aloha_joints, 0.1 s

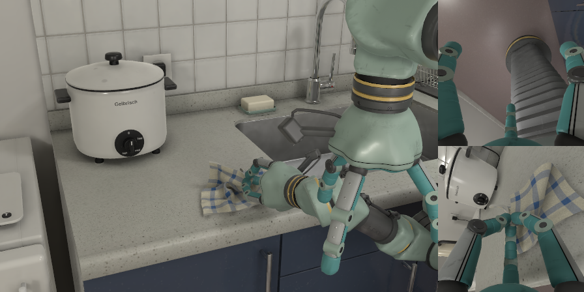R joints 5 1 3 120 76 110 17, 387 -460 906, 15 -95 -28, -5 28 -96, 0, tips 0 -7 147, 8 3 147, -7 4 147. L joints 107 10 -92 94 -109 110 -42, 452 -22 1075, 0 0 -100, 0 -100 0, 142, tips 0 82 147, 71 -41 147, -71 -41 147. Torso joints 375. Camera 784 371 1398, -33 -85 -41, -93 37 0
[1.866, 0.180, -1.599, 1.647, -1.900, 1.915, -0.725, 1.00, 0.000, 0.082, 0.147, 0.071, -0.041, 0.147, -0.071, -0.041, 0.147, 0.094, 0.014, 0.054, 2.098, 1.319, 1.913, 0.299, 0.00, 0.000, -0.007, 0.147, 0.008, 0.003, 0.147, -0.007, 0.004, 0.147, 0.375]

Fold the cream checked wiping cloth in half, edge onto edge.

[1.866, 0.179, -1.599, 1.648, -1.900, 1.915, -0.725, 1.00, 0.000, 0.082, 0.147, 0.071, -0.041, 0.147, -0.071, -0.041, 0.147, 0.066, 0.005, 0.004, 2.065, 1.264, 1.896, 0.379, 0.32, 0.000, 0.024, 0.124, -0.029, -0.016, 0.111, 0.030, -0.017, 0.110, 0.375]
